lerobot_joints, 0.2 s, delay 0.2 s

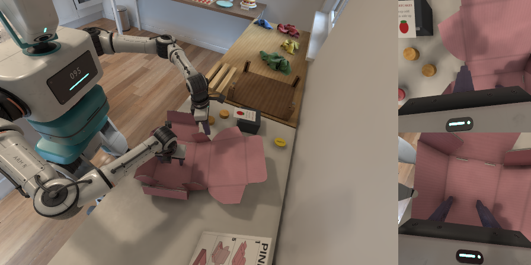R joints 75 25 -83 86 85 -78 -38, 487 -42 17, -3 24 -97, 99 14 0, 74. L joints 89 20 -89 73 76 -83 62, 610 107 98, 26 3 -97, 14 -99 1, 0. Torso joints 362. Base. Camera 652 -439 740, -9 63 -77, 97 24 8
{"right_j1.pos": 75.3, "right_j2.pos": 25.1, "right_j3.pos": -83.3, "right_j4.pos": 86.0, "right_j5.pos": 85.4, "right_j6.pos": -78.4, "right_j7.pos": -38.5, "right_grip.pos": 58, "left_j1.pos": 89.2, "left_j2.pos": 19.7, "left_j3.pos": -88.6, "left_j4.pos": 72.8, "left_j5.pos": 75.9, "left_j6.pos": -83.4, "left_j7.pos": 61.9, "left_grip.pos": 0, "t1.pos": 361.6, "forward.pos": 0.0, "left.pos": 0.0, "turn_left.pos": 0.0}

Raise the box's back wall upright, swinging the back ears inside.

{"right_j1.pos": 74.1, "right_j2.pos": 25.0, "right_j3.pos": -84.0, "right_j4.pos": 85.5, "right_j5.pos": 84.6, "right_j6.pos": -77.2, "right_j7.pos": -38.8, "right_grip.pos": 58, "left_j1.pos": 89.8, "left_j2.pos": 23.7, "left_j3.pos": -89.1, "left_j4.pos": 86.0, "left_j5.pos": 76.7, "left_j6.pos": -85.9, "left_j7.pos": 70.5, "left_grip.pos": 0, "t1.pos": 362.2, "forward.pos": 0.0, "left.pos": -0.1, "turn_left.pos": 0.0}
